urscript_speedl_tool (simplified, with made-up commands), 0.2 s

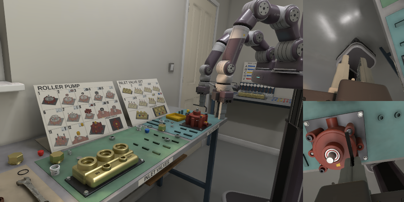R 341 247 1157, 0 100 0, 59 0 81, 5. L 334 227 832, 0 100 1, -26 -1 96, 19. Base. Camera 378, 1 20 98, 100 -5 0

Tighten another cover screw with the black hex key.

right: speedl(in_tool([0.001, -0.001, 0.002, 0.00, 0.00, 0.00]), a=5)
right: rq_move(255)
left: speedl(in_tool([0.000, 0.000, 0.000, 0.00, 0.00, 0.00]), a=5)
left: rq_move(203)
set_base([0.000, 0.000, 0.00])
